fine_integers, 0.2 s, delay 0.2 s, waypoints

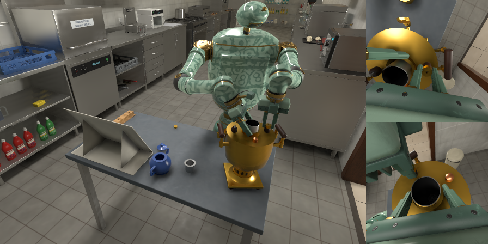R 611 -33 292, 23 60 -77, 94 -35 0, 75. L 607 39 310, -1 1 -100, 25 97 1, 24. Base. Camera 1390 -266 788, -85 -6 -52, -7 100 0
61083,-3289,29214,-21697,-15096,-7835,7523,60711,3856,30984,-3914,-31005,-197,2375,0,0,0

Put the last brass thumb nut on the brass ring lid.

61244,-3289,29275,-21619,-15031,-7889,8723,60674,3751,30843,-3991,-30936,-165,3376,23,43,1
